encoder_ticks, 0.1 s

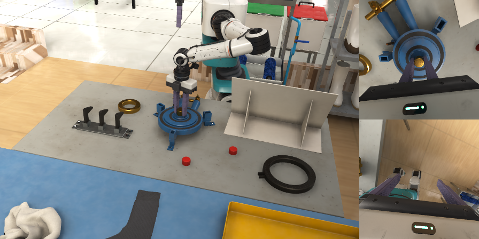R joints -21 143 55 133 -41 71 -110, 265 -150 1092, 0 0 -100, 0 -100 0, 128. L joints 66 115 -84 128 88 -72 -109, 225 484 892, 0 0 -100, -84 54 0, 31. Torso joints 375. Base. Camera 197 1797 1722, 2 -83 -55, -100 -4 3
1806,3671,2669,3566,1579,2855,795,128,2804,3361,1087,3503,3051,1232,804,31,375,0,0,2048

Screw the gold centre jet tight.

1805,3672,2668,3566,1577,2853,795,128,2811,3356,1082,3500,3048,1229,516,16,376,0,0,2048
